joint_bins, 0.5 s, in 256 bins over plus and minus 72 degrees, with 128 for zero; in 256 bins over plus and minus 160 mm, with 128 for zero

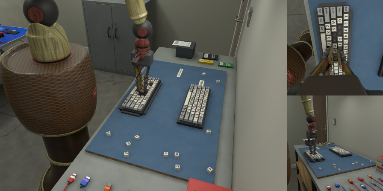R joints -7 10 46 109 1 15 -70, 426 52 66, 0 0 -100, 97 -23 0, 15. Torso joints 328. Base. Camera 531 -876 657, -9 82 -57, 99 11 0

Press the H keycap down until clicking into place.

128 128 128 128 128 128 128 0 128 128 128 128
